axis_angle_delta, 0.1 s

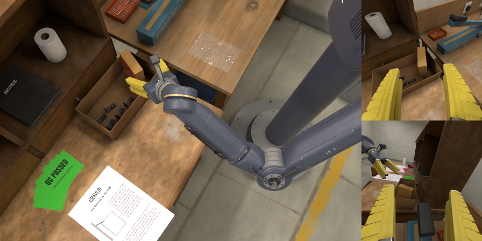R 632 -300 296, 71 70 -7, 70 -71 11, 110. L 691 16 217, 41 -71 -57, -87 -50 0, 93. Camera 629 532 1120, -4 -36 -93, -100 9 0

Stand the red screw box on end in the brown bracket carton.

right position: 0.0 0.0 0.0
left position: -0.7 1.3 1.5; rotation: -0.40 0.48 -0.78 0.3; gripper: 9.5
